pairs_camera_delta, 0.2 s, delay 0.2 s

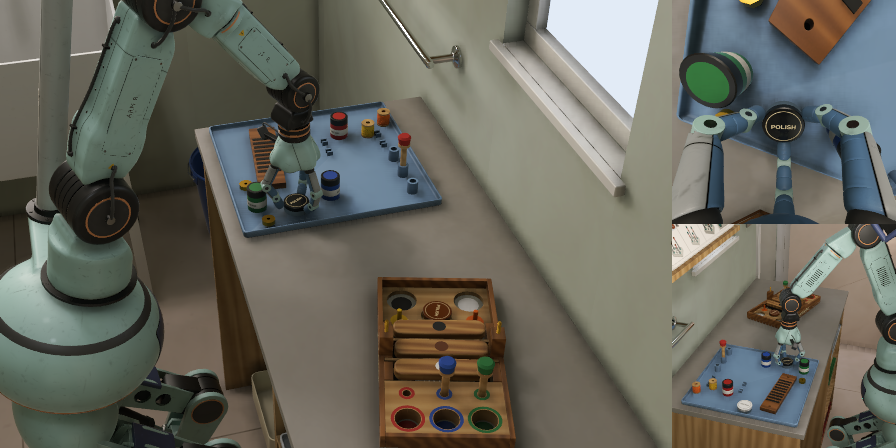R -77 -48 1953, 0 79 62, 97 -16 20, 48, tips 0 -33 147, 27 16 147, -27 16 147. Base. Camera 1189, 0 -79 -61

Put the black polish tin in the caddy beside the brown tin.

position x=+0 y=-3 z=-2 grip=-17 thumb thumb_x=+0 thumb_y=+8 thumb_z=-3 index index_x=-11 index_y=-6 index_z=-4 middle middle_x=+10 middle_y=-6 middle_z=-4 | base forward=+0 left=+0 turn_left=+0.0
